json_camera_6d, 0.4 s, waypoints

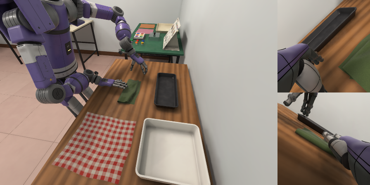R -163 -14 949, 46 68 57, 87 -23 -43, 29, tips 56 104 74, 27 143 96, 4 153 102, -18 144 98. L -6 -166 997, 0 75 66, -90 -28 32, 96, tips 15 12 123, 21 -104 125, 4 -106 125, -13 -107 122. Base. Camera 1395, 0 -75 -66
{"right": {"position": [-0.163, -0.014, 0.949], "rotation": [0.163, -0.693, 0.703, 0.874, -0.229, -0.429], "gripper": 0.029, "thumb": [0.056, 0.104, 0.074], "index": [0.027, 0.143, 0.096], "middle": [0.004, 0.153, 0.102], "ring": [-0.018, 0.144, 0.098]}, "left": {"position": [-0.006, -0.166, 0.997], "rotation": [-0.427, 0.594, -0.682, -0.904, -0.282, 0.321], "gripper": 0.096, "thumb": [0.015, 0.012, 0.123], "index": [0.021, -0.104, 0.125], "middle": [0.004, -0.106, 0.125], "ring": [-0.013, -0.107, 0.122]}, "base": [0.000, 0.000, 0.000]}

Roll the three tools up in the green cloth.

{"right": {"position": [-0.133, 0.008, 0.955], "rotation": [0.163, -0.693, 0.703, 0.874, -0.229, -0.429], "gripper": 0.029, "thumb": [0.055, 0.105, 0.074], "index": [0.027, 0.143, 0.096], "middle": [0.004, 0.153, 0.102], "ring": [-0.018, 0.145, 0.097]}, "left": {"position": [-0.002, -0.165, 0.995], "rotation": [-0.426, 0.597, -0.680, -0.905, -0.282, 0.319], "gripper": 0.096, "thumb": [0.015, 0.012, 0.123], "index": [0.021, -0.106, 0.125], "middle": [0.004, -0.106, 0.125], "ring": [-0.013, -0.107, 0.122]}, "base": [-0.001, 0.000, 0.000]}
